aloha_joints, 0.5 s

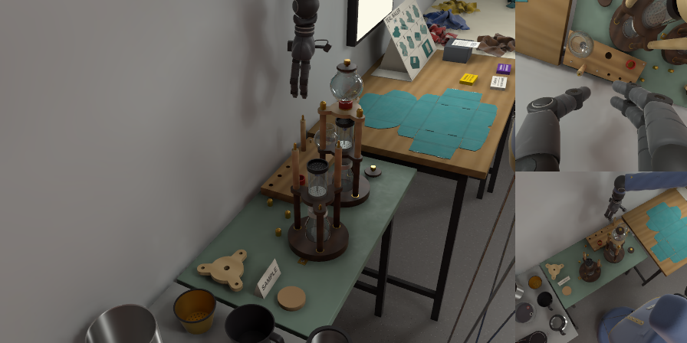R joints 102 43 -123 96 -60 5 36, 807 -320 267, 5 5 -100, -28 96 4, 35, tips 0 -30 177, 15 28 178, -15 28 178. Torso joints 931. Base. Camera 163 998 946, 44 -70 -56, -87 -50 -7
[1.784, 0.753, -2.153, 1.682, -1.050, 0.096, 0.637, 0.23, 0.000, -0.030, 0.177, 0.015, 0.028, 0.178, -0.015, 0.028, 0.178, 0.931, 0.000, 0.000, 0.000]

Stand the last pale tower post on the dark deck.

[1.715, 0.772, -2.173, 1.572, -0.986, 0.092, 0.548, 0.23, 0.000, -0.029, 0.177, 0.015, 0.028, 0.178, -0.015, 0.028, 0.178, 0.935, 0.000, 0.000, 0.000]
